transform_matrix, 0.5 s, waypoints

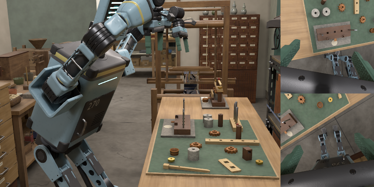R 429 -45 489, 0 0 -100, 0 -100 0, 110. L 377 471 425, 26 -19 -95, -3 -98 18, 110. Base. Camera 1042 -1434 671, -43 87 -24, 90 44 -3
right matrix: 1.000 -0.001 0.000 0.429 -0.001 -1.000 0.002 -0.045 0.000 -0.002 -1.000 0.489; gripper: 0.110
left matrix: 0.964 -0.029 0.263 0.377 0.021 -0.982 -0.185 0.471 0.264 0.184 -0.947 0.425; gripper: 0.110
base: 0.000 0.000 0.000

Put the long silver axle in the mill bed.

right matrix: 1.000 -0.001 0.001 0.429 -0.001 -1.000 0.001 -0.045 0.001 -0.001 -1.000 0.489
left matrix: 0.907 -0.169 0.385 0.375 -0.039 -0.945 -0.324 0.482 0.419 0.279 -0.864 0.395
